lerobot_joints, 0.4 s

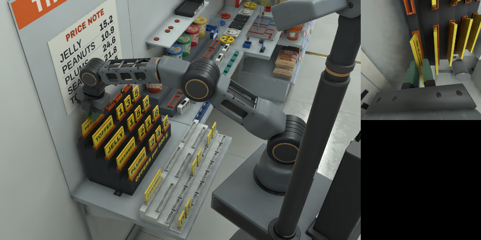R joints -26 52 50 -2 66 -82, 642 277 1081, 20 6 -98, -92 -32 -21, 13. Torso joints 575. Base. Camera -229 786 1897, 51 -56 -66, -74 -67 0
{"j1.pos": -26.0, "j2.pos": 52.2, "j3.pos": 50.2, "j4.pos": -1.8, "j5.pos": 65.7, "j6.pos": -82.5, "grip.pos": 14, "t1.pos": 574.6, "forward.pos": 0.0, "left.pos": 0.0, "turn_left.pos": 0.0}

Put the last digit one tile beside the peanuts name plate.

{"j1.pos": -26.2, "j2.pos": 49.2, "j3.pos": 56.4, "j4.pos": -3.0, "j5.pos": 57.7, "j6.pos": -81.7, "grip.pos": 14, "t1.pos": 574.7, "forward.pos": 0.0, "left.pos": 0.0, "turn_left.pos": 0.0}
